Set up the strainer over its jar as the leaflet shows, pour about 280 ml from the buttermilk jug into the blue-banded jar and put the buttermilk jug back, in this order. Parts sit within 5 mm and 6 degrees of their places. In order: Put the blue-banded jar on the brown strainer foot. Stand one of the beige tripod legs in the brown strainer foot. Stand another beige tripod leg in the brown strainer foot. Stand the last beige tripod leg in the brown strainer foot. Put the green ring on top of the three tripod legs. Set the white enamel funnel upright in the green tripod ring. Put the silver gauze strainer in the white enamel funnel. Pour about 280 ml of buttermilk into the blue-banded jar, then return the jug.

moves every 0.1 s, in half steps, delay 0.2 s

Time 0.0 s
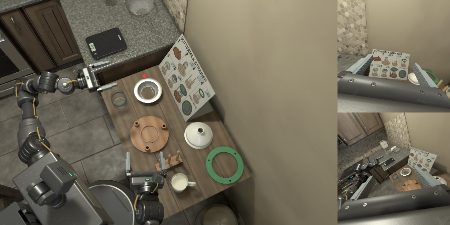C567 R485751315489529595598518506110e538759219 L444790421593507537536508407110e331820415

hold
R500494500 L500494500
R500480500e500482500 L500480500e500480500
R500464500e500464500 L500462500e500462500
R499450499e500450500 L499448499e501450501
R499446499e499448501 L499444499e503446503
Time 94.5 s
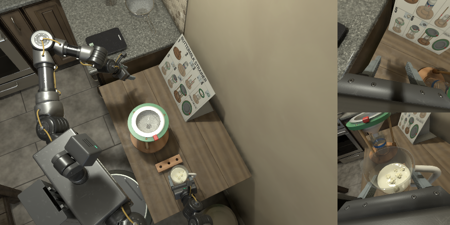C567 R521856320472553580594500533084e557795208 L457840451543585532559500420068e370762440

R479410573501482499500
R480412577502482496500
R481418579502484490500
R481422584506484480500e528444604
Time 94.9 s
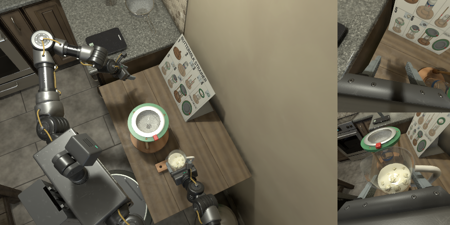C567 R517838335462553576589499545084e564788224 L457840451543585532559500420068e370762440

R481428587508484473500
R481434593509484469500
R480442597511482468500
R478452601511482468500
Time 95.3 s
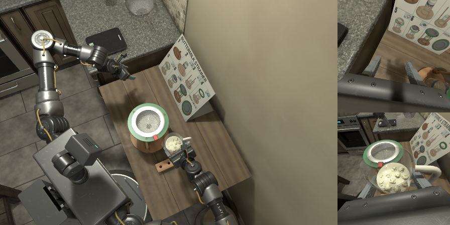C567 R514824352463557574582483554084e568776246 L457840451543585532559500420068e370762440

R478462607512484469500e485458620
R477474608513484471500e478466616
R478486607513484471500
R482494597512490472500
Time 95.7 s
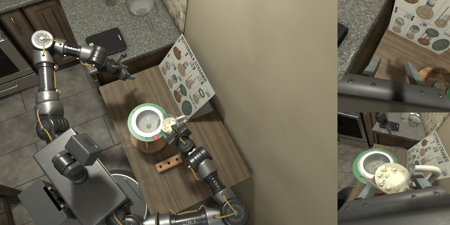C567 R509816374467559574569462561084e566768270 L457840451543585532559500420068e370762440

R487500585510496476500
R490502562509500483500
R494502539507502490500
R498500518
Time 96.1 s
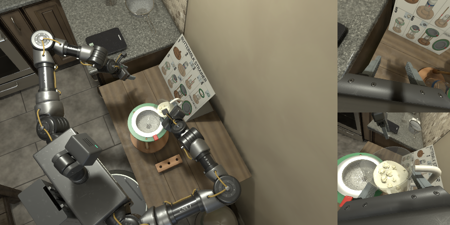C567 R506816391472559576559448562084e560766287 L457840451543585532559500420068e370762440

R500500503503500497500
R501498499501500499500
hold
hold
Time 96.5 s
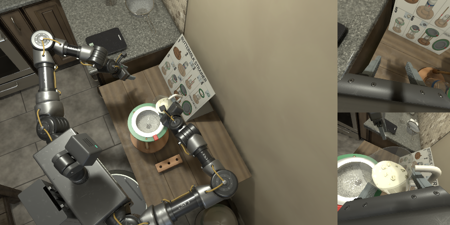C567 R505817394474558577558445561084e559767290 L457840451543585532559500420068e370762440

hold
R501504499503500494500
R501512499506500489500
R501522499506500483500
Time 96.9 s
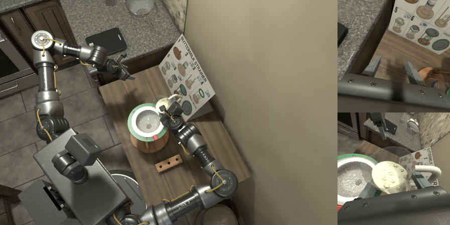C567 R505817394475558578557444560084e559767290 L457840451543585532559500420068e370762440

R501526499509500480500
R501524499510500479500
R501518499509500480500
R501510499507500485500
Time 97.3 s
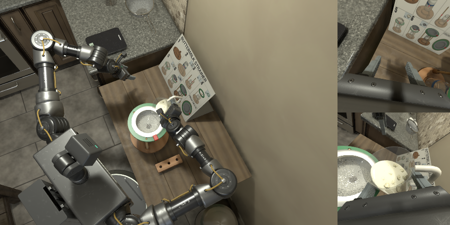C567 R506822394481557580551436557084e559769291 L457840451543585532559500420068e370762440

R501506499506500489500
R501502499506500492500
R500502500504500493500e497494506
R499500499503500494500e497494506
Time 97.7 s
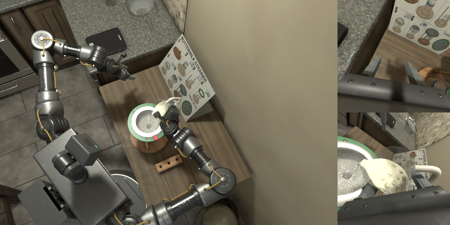C567 R506824394487554583543428554084e559772292 L457840451543585532559500420068e370762440

R499500499503500494500
R499500499503500494500
R499500499503500494500
R500498497503500494500
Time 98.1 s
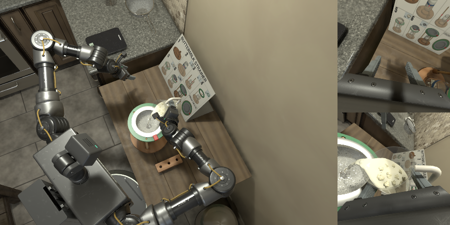C567 R506825394489553584541425553084e559772293 L457840451543585532559500420068e370762440

R500500497503500494500
R499500499503500494500
R499500499503500494500
R500498500503500494500
